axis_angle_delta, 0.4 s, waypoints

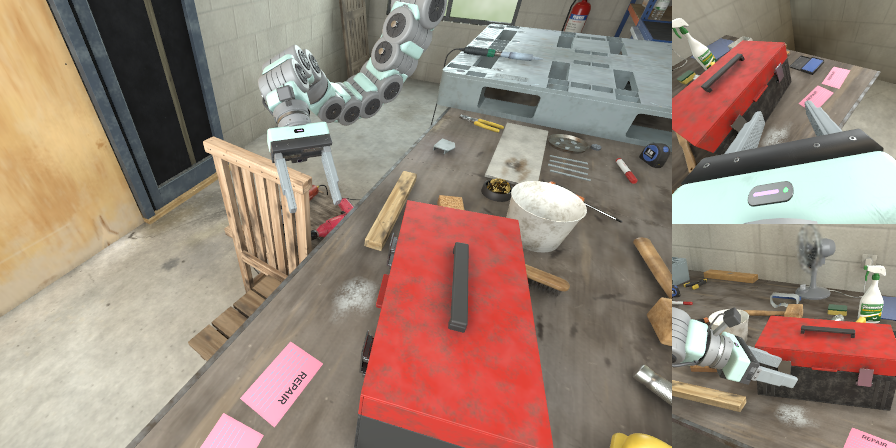R 704 27 1060, 57 61 -54, 73 -68 0, 70. Camera 1132 302 1436, -67 -36 -65, -48 88 1

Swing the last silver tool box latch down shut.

position: 0.1 -0.2 0.1; rotation: 0.93 0.36 0.00 0.3; gripper: 11.0
